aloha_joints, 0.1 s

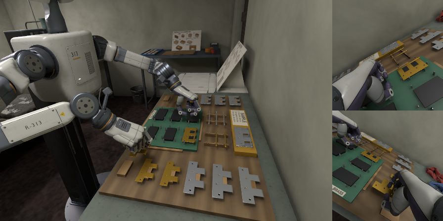R joints 16 73 -26 134 52 -60 56, 443 -249 915, 0 26 -97, 100 5 1, 9, tips 17 30 107, 18 64 108, 6 45 63, -10 42 56, -22 42 51. L joints 61 27 -71 104 33 -72 73, 584 -3 906, 6 -25 -97, -99 8 -8, 4, tips 17 -33 106, 18 -61 108, 7 -43 74, -10 -40 66, -22 -39 59. Torso joints 677. Base. Camera 669 -704 1296, -23 86 -45, 97 22 -6
[1.070, 0.468, -1.241, 1.809, 0.569, -1.248, 1.266, 0.04, 0.017, -0.033, 0.106, 0.018, -0.061, 0.108, 0.007, -0.043, 0.074, -0.010, -0.040, 0.066, -0.022, -0.039, 0.059, 0.273, 1.273, -0.447, 2.333, 0.903, -1.042, 0.971, 0.09, 0.017, 0.030, 0.107, 0.018, 0.064, 0.108, 0.006, 0.045, 0.063, -0.010, 0.042, 0.056, -0.022, 0.042, 0.051, 0.677, 0.000, 0.000, 0.000]

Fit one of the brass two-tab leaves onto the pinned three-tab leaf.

[1.032, 0.646, -1.214, 1.942, 0.608, -1.213, 1.245, 0.04, 0.017, -0.033, 0.106, 0.018, -0.060, 0.108, 0.007, -0.043, 0.074, -0.010, -0.040, 0.066, -0.022, -0.039, 0.059, 0.429, 1.060, -0.533, 2.271, 0.830, -1.213, 0.942, 0.00, 0.018, 0.038, 0.103, 0.019, 0.056, 0.104, 0.006, 0.045, 0.063, -0.010, 0.042, 0.056, -0.022, 0.042, 0.051, 0.678, 0.000, 0.000, 0.000]
